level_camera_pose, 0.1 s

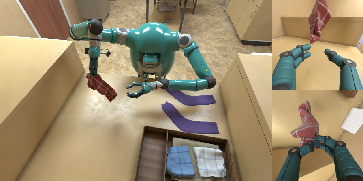R -257 523 569, -19 87 -46, 18 -43 -88, 0, tips 0 -4 142, 12 5 145, -12 7 145. L -81 707 591, -99 8 -14, -14 2 99, 36, tips 0 27 145, 12 -26 146, -12 -26 146. Base. Camera 878, -4 77 64, 100 5 0
R436631392481587454518457412000t500500500i500500500m500500500 L480677398401508486486502599036t500500500i500500500m500500500 B500500500

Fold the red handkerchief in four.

Rt500514492i500486493m500487493 Lt500499500i500501500
